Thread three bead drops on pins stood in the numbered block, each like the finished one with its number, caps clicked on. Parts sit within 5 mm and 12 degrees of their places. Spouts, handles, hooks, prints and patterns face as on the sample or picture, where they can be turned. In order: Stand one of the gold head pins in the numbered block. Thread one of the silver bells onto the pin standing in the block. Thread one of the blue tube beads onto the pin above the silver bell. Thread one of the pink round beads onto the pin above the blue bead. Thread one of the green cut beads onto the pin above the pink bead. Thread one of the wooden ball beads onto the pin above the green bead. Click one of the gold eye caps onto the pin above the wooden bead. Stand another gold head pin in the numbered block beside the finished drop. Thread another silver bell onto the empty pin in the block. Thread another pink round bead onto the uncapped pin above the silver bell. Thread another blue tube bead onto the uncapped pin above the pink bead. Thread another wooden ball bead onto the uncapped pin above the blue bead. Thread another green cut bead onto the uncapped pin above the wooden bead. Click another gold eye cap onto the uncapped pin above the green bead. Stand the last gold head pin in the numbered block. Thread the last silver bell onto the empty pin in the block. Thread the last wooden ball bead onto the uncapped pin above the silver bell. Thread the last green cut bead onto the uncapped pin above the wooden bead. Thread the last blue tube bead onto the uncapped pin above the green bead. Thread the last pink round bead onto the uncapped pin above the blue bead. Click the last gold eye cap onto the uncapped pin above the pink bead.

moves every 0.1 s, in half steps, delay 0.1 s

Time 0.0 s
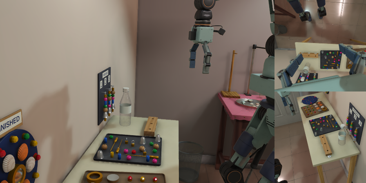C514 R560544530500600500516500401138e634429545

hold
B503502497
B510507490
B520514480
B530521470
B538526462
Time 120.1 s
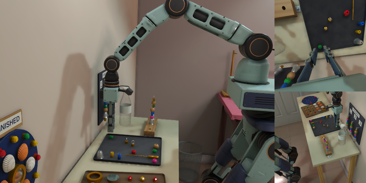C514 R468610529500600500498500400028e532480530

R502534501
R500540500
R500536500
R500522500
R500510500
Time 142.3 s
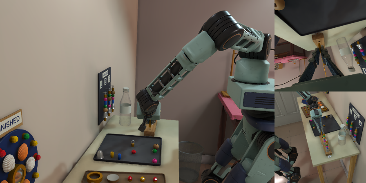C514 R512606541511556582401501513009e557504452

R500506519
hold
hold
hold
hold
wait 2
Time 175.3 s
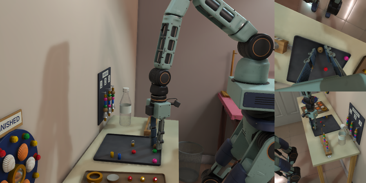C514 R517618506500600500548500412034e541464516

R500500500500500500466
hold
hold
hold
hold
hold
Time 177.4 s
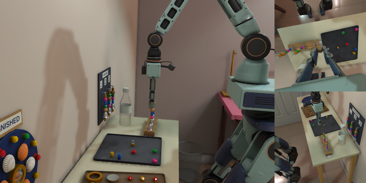C514 R513583541500600500491500400022e564442536

R493492543502508501500
R498498520
hold
hold
hold
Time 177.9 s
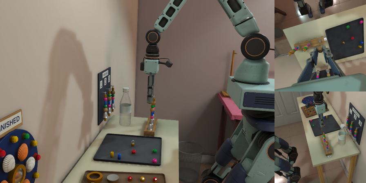C514 R512581549500600500485500401022e566442540

R500500500
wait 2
R503504499
R507508500
R507514500
R507516500
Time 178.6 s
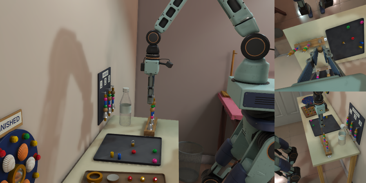C514 R513582549500600500485500401022e565443540

R503518499
R500518500
R500512500
hold
hold
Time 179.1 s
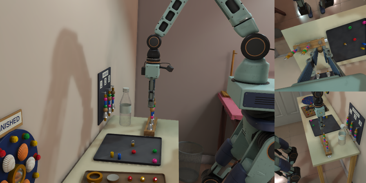C514 R513586549500600500485500401022e563444541

R500500500
R500502500
R500512500
R500524500
R500544500
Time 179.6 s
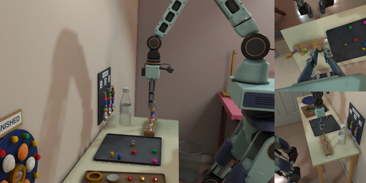C514 R513589548500600500485500401022e562446541

R500562500
R500568500500502500500
R501562498
R501544498
R500526500500500500512
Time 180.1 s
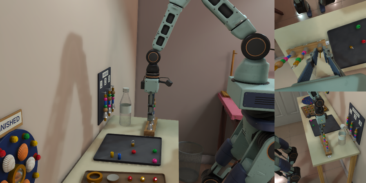C514 R513604548500600500484500401022e552454543

R500510500
hold
hold
hold
hold
R513492498
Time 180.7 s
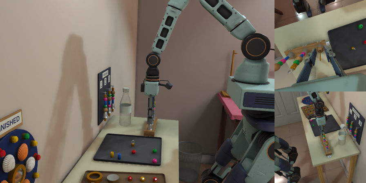C514 R513606548500600500484500401034e550456543

R525482494
R535472484
R537472469500500500493
R527482439
R512494414
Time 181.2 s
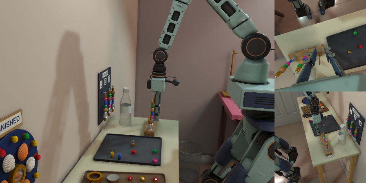C514 R521600543500600500484500401029e555450540

R498506398
R489514393
R483518392
R482522394
R482524401
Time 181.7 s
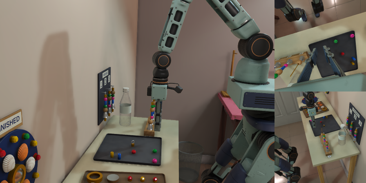C514 R518604512500600500484500401027e551452517

R485526412
R489526436
R492522463
R495512485
R499504497
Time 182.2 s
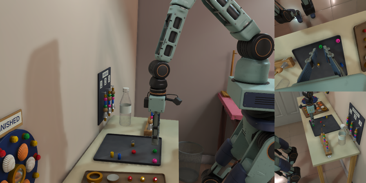C514 R515610497500600500484500401027e547458506

hold
hold
R500508500
R500520500
R500534500
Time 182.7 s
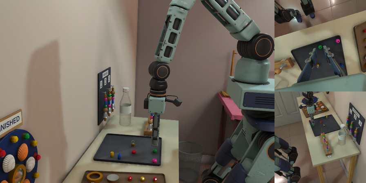C514 R515611497500600500484500401027e546459506

R500542500
R500534500
R500522500
R500510500
hold
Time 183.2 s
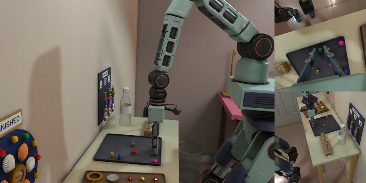C514 R515619497500600500485500401027e541466505

hold
R502500501500500500473
hold
R500500500
hold
hold
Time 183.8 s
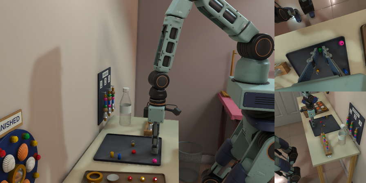C514 R515619497500600500485500401018e541466505

hold
hold
hold
R499484502
R499466506500498500500
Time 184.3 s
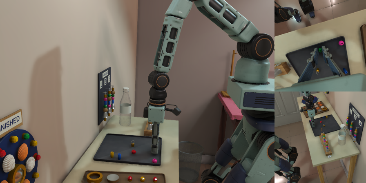C514 R515619497500600500485500401017e541466505

R498444527500496500500
R495430551500492500500
R495426571500488500500
R495430583500484500500
R494434587501484498500
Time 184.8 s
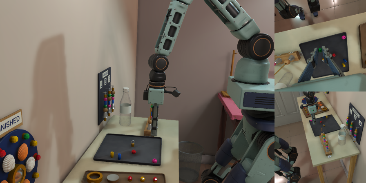C514 R514601512499600500494500400017e552451519

R492438591501484498500
R492442591500484500500
R492446595500484500500
R493456598501486498500
R491466593501488498500
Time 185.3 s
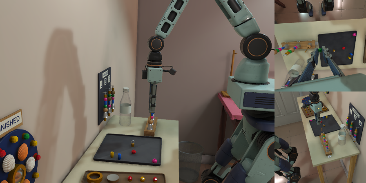C514 R513585537500600500508500400017e563443536

R494480569
R497492545
R499500521
R499500506
hold
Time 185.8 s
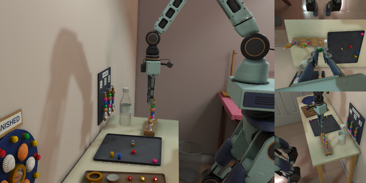C514 R512583548500600500511500401017e565443541

hold
hold
R503504499
R507508500
R506514501
R504516500
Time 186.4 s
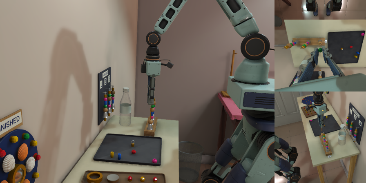C514 R513584548500600500511500401017e565443541

R503520499
R503522499
R500532500
R500544500
R500556500
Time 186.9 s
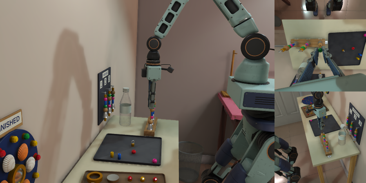C514 R513589548500600500511500401017e561446542

R503558499
R503544499
R501528498499500502512
R500512500
hold
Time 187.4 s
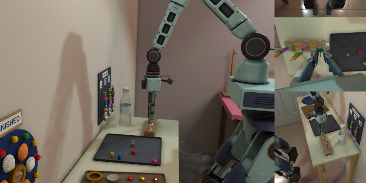C514 R514602548500600500511500401018e553454544

hold
hold
hold
R487496499
R471492494
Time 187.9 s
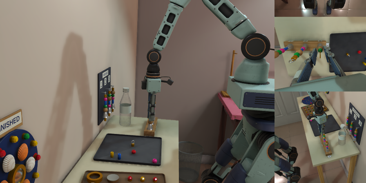C514 R514602548500600500511500401029e553454544

R453490486
R443490475500502500492
R441494451500506500500e477516472
R446500426500508500500e472518458
R453506411502510501500e471518443
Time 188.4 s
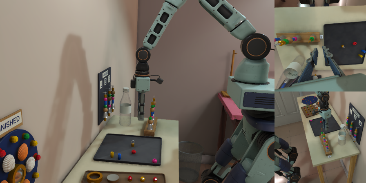C514 R498600538500600499507499400021e548457538

R461510405502512501500
R467510403500512500500
R471510401499512502500
R472512402499512502500
R472512402500512500500
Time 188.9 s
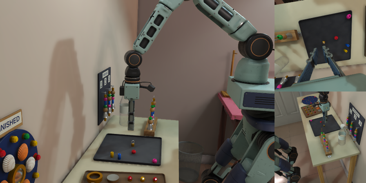C514 R489603511500600500496500400021e541463520

R472512402500512500500
R472514402499512502500
R474518407499510502500
R476522418500508500500
R483522443500506500500
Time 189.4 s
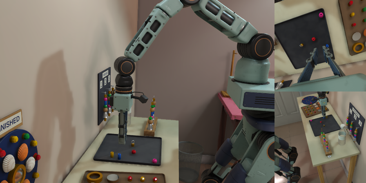C514 R481608486501600501486501401021e537472503

R492518467
R498510487
hold
hold
hold
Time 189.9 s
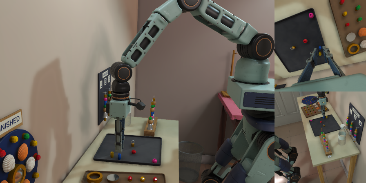C514 R480610482500600500485500401021e536475501

R497514501
R497530501
R499536502
R500528500
R500516500
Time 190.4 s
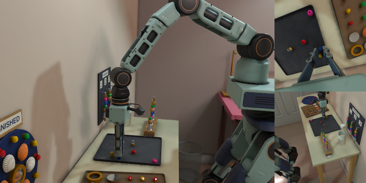C514 R480616482500600500485500401021e534480500

hold
hold
R502498501500500500479
hold
R500500500
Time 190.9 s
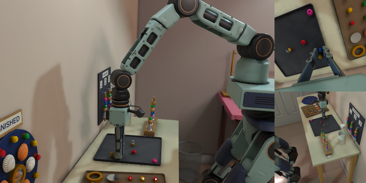C514 R480617482500600500485500401020e534480500

hold
hold
hold
hold
hold
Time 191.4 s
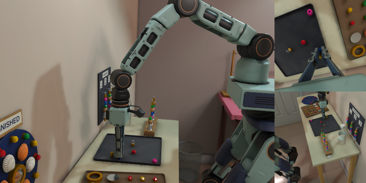C514 R480617482500600500485500401011e534480500

R499486502
R501470505
R512456523
R523448547
R532446571
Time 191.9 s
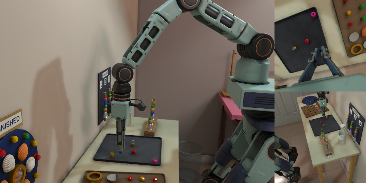C514 R482608487500600500485500401011e538472504

R538450581
R541456587
R542460590
R544462591
R542462590
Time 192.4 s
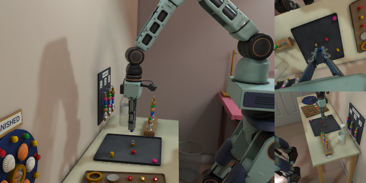C514 R492597508500600500485500401011e545459515

R542464590
R544464591
R544462591
R542462590
R539464586
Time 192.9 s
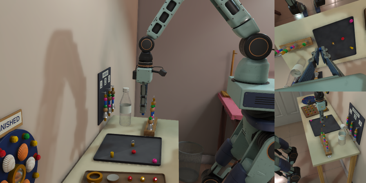C514 R505587532500600500485500401011e556447529

R537468578
R526476558500500500500
R518486536
R507494516
R501498505
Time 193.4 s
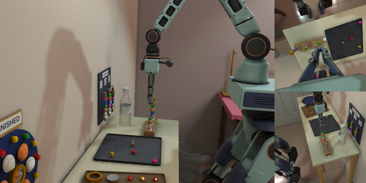C514 R512580548500600499485499401011e566441538

hold
hold
hold
R503504499
R505508499
R505512499
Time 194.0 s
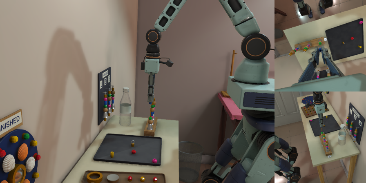C514 R513581548500600500485500401011e566442538

R503516499
R503520499
R501520498
R500512500
hold
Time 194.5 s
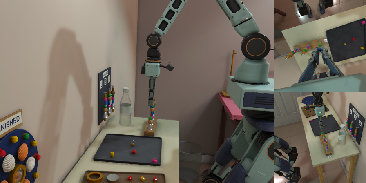C514 R513585548500600500485500401011e563444538

hold
hold
R500510500
R500524500
R501540498
R501548498
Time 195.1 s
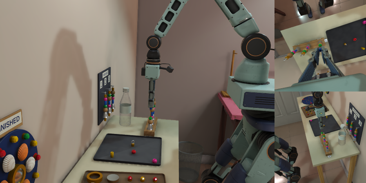C514 R513588548500600500485500401011e561445539

R503540499
R502526501500500500512
hold
hold
hold
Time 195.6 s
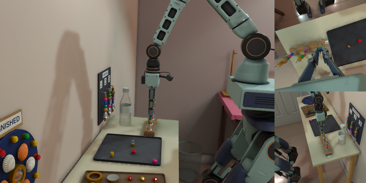C514 R514597548500600500485500401019e556450540

hold
hold
R513496498
R527494493
R535492481
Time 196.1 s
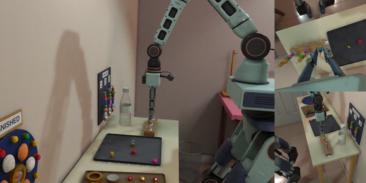C514 R516596548500600500485500401023e558448540

R532496461500500500504
R524502433
R511510411
R499514400
R494516396
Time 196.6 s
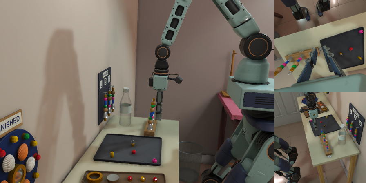C514 R521597531500600500485500401027e558446531

R489518398
R488518400
R486520399
R486520399
R486520399
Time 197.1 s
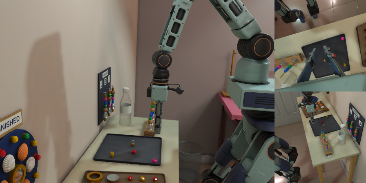C514 R518602504500600500485500401027e553450512

R488520400
R488524407
R489526417
R492524439
R494520466
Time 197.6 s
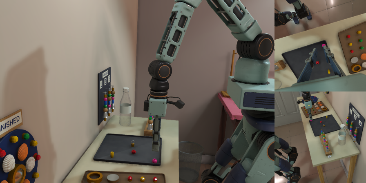C514 R514608478500600500485500401027e550458494

R497512489
hold
hold
R500500500500500500500
hold
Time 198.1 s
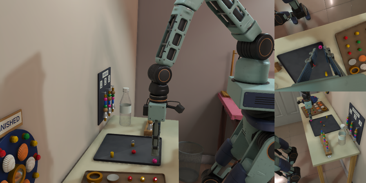C514 R514610476500600500485500401027e549461491

R500502500
R498516499
R498534499
R500540500
R500534500
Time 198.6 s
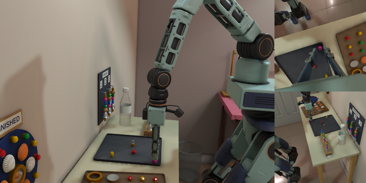C514 R513616476500600500485500401027e546466490

R498518499
R500506500
hold
R500500500500500500473
hold
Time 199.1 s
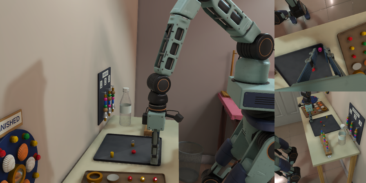C514 R513618476500600500485500401027e545467489

hold
hold
hold
hold
hold
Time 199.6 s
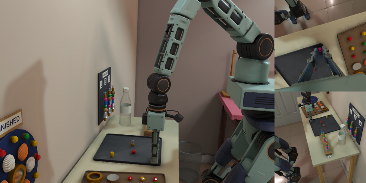C514 R513618476500600500485500401017e545467489

hold
R502488501
R501472505
R498456527
R497448552
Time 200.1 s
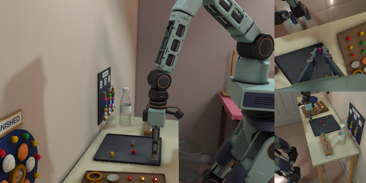C514 R513613478500600500485500401017e548463492

R498448573
R499450588
R497454596e515462576
R497458598e516466575
R497462598e519470570
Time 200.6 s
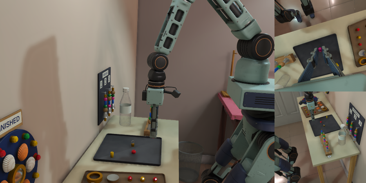C514 R513601499500600499485499401017e551453507

R497462598
R497464596
R497462598
R497462598
R497464596
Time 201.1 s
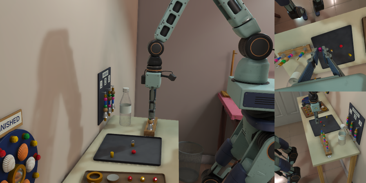C514 R513589528500600499485499401017e559445528

R496466593
R497468587
R497476563
R498484538
R499494518
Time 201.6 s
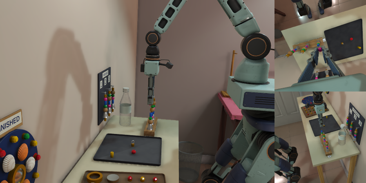C514 R512582548500600499485499401017e565442537

R500498504
R500500500
hold
hold
R503504499
R505508499
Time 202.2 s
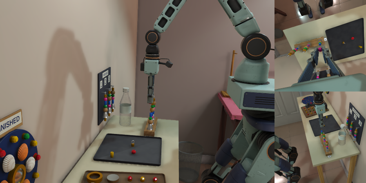C514 R512581548500600500485500401017e565442537

R507514500
R504516500
R503518499
R501522498
R500528500
